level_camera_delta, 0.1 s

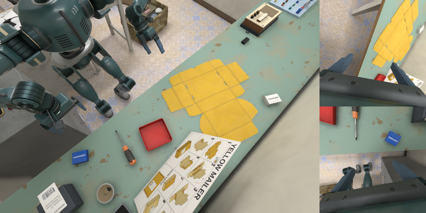R -366 564 193, 0 100 0, -62 0 -79, 110. L -34 624 604, 45 82 -36, 64 -58 -50, 110. Base. Camera 1576, -1 92 40, 100 2 0

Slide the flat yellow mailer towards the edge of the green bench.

L500500500 B502505499
